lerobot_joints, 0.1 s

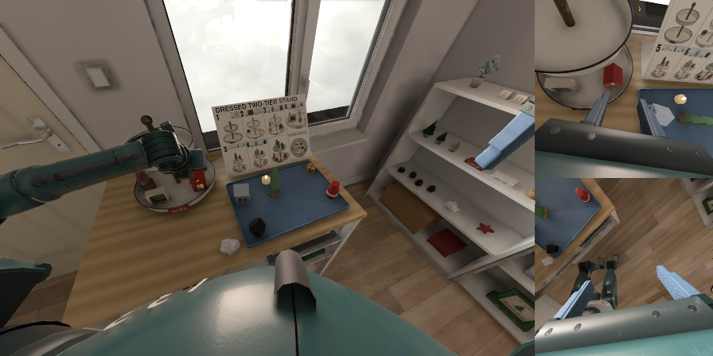R joints 129 73 -93 115 -63 115 -132, 327 -330 425, 0 0 -100, 0 -100 0, 110. L joints 62 61 -70 122 41 -83 76, 495 283 195, 58 16 -80, 28 -96 1, 48. Torso joints 470. Base. Head 6 46. Camera 109 11 579, 69 7 -72, 11 -99 0
{"right_j1.pos": 129.5, "right_j2.pos": 72.7, "right_j3.pos": -93.2, "right_j4.pos": 115.0, "right_j5.pos": -63.1, "right_j6.pos": 115.5, "right_j7.pos": -131.8, "right_grip.pos": 100, "left_j1.pos": 62.4, "left_j2.pos": 61.0, "left_j3.pos": -70.5, "left_j4.pos": 121.6, "left_j5.pos": 40.9, "left_j6.pos": -82.5, "left_j7.pos": 75.8, "left_grip.pos": 44, "t1.pos": 469.7, "forward.pos": 0.0, "left.pos": 0.0, "turn_left.pos": 0.0, "pan.pos": 6.1, "tilt.pos": 45.8}

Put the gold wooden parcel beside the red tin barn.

{"right_j1.pos": 129.5, "right_j2.pos": 72.9, "right_j3.pos": -93.2, "right_j4.pos": 115.1, "right_j5.pos": -63.1, "right_j6.pos": 115.5, "right_j7.pos": -131.9, "right_grip.pos": 100, "left_j1.pos": 62.4, "left_j2.pos": 60.9, "left_j3.pos": -70.5, "left_j4.pos": 121.7, "left_j5.pos": 40.8, "left_j6.pos": -82.7, "left_j7.pos": 75.9, "left_grip.pos": 44, "t1.pos": 469.7, "forward.pos": 9.6, "left.pos": -13.7, "turn_left.pos": -4.4, "pan.pos": 6.0, "tilt.pos": 45.7}
